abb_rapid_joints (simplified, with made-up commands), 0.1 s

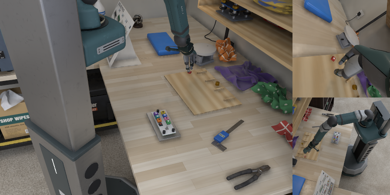R joints 6 84 73 -14 -14, 685 -54 61, 1 -14 -99, 100 9 -1, 10, tips 15 29 124, 15 64 126, 6 44 74. Torso joints 860. Base. Camera -430 -616 761, 64 49 -59, 62 -79 2
MoveAbsJ [5.6,83.9,73.0,-14.3,-13.8], v10, fine, tool0;
g_MoveTo 9.9;
Set_thumb [15.2,29.0,124.3];
Set_index [15.0,64.4,125.6];
Set_middle [6.2,43.5,74.4];
Set_torso [860.1];
Set_base [0.0,0.0,0.0];

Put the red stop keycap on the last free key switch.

MoveAbsJ [4.3,89.4,61.1,-8.2,-14.3], v500, fine, tool0;
g_MoveTo 10.0;
Set_thumb [15.4,29.6,124.4];
Set_index [14.8,64.2,125.6];
Set_middle [6.1,43.7,74.5];
